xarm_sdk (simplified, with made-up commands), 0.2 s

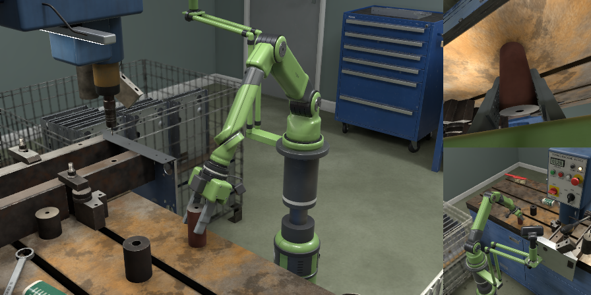R 553 63 52, 45 -11 -89, 23 97 0, 43. Camera 1301 859 736, -67 -63 -40, -68 73 -1
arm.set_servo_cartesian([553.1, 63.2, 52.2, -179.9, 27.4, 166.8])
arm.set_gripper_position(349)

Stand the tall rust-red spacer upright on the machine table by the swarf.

arm.set_servo_cartesian([553.7, 33.7, 71.2, -179.9, 27.9, 163.2])
arm.set_gripper_position(264)
